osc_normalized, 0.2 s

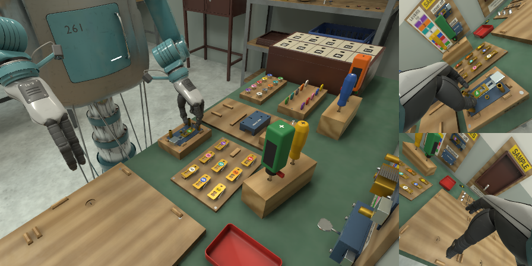R 423 -209 1005, 0 0 -100, 100 0 0, 96, tips 15 -12 123, 21 106 124, 4 106 125. L 384 142 866, 5 -6 -100, -99 -14 -4, 19, tips 16 -22 124, 15 -67 125, 7 -45 63. Base. Camera 884 -252 1317, -60 51 -61, 67 75 -3

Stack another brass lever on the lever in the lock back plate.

[0.000, 0.000, 0.000, 0.000, 0.000, 0.000, -1.00, 0.000, 0.000, 0.000, 0.000, 0.000, 0.000, 0.000, 0.000, 0.000, 0.120, -0.023, 0.093, 0.009, -0.001, -0.007, 0.64, -0.003, -0.012, 0.003, 0.000, 0.000, 0.000, 0.000, 0.000, 0.019, 0.000, 0.000, 0.000]
